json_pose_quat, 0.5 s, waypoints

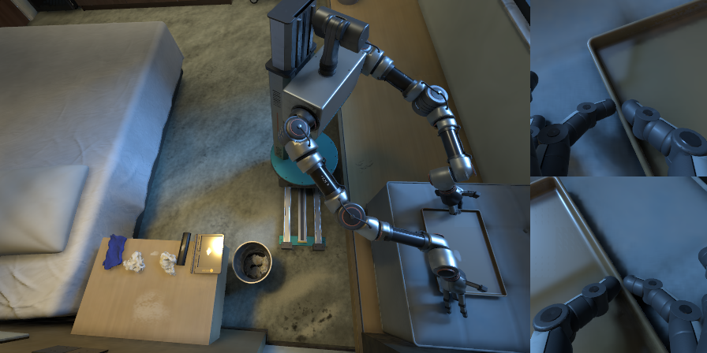R 901 -337 36, 70 3 -72, 8 -100 4, 1, tips 0 -7 143, 23 77 145, 0 11 146, -23 86 141. L 784 -13 39, 70 9 -71, 8 -100 -4, 4, tips 0 12 144, 23 -78 145, 0 -10 146, -23 -78 145. Base. Camera 351 -739 1117, -31 31 -90, 80 59 -7
{"right": {"position": [0.901, -0.337, 0.036], "rotation": [0.001, 0.925, 0.046, 0.377], "gripper": 0.001, "thumb": [0.000, -0.007, 0.143], "index": [0.023, 0.077, 0.145], "middle": [0.000, 0.011, 0.146], "ring": [-0.023, 0.086, 0.141]}, "left": {"position": [0.784, -0.013, 0.039], "rotation": [0.036, -0.924, -0.030, -0.379], "gripper": 0.004, "thumb": [0.000, 0.012, 0.144], "index": [0.023, -0.078, 0.145], "middle": [0.000, -0.010, 0.146], "ring": [-0.023, -0.078, 0.145]}, "base": [0.000, 0.000, 0.000]}

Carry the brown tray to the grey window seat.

{"right": {"position": [0.902, -0.338, 0.026], "rotation": [-0.015, 0.927, 0.036, 0.373], "gripper": 0.014, "thumb": [0.000, -0.017, 0.143], "index": [0.023, 0.082, 0.143], "middle": [0.000, 0.018, 0.146], "ring": [-0.023, 0.089, 0.140]}, "left": {"position": [0.785, -0.013, 0.030], "rotation": [0.015, -0.925, -0.037, -0.377], "gripper": 0.017, "thumb": [0.000, 0.020, 0.145], "index": [0.023, -0.083, 0.143], "middle": [0.000, -0.018, 0.146], "ring": [-0.023, -0.082, 0.144]}}
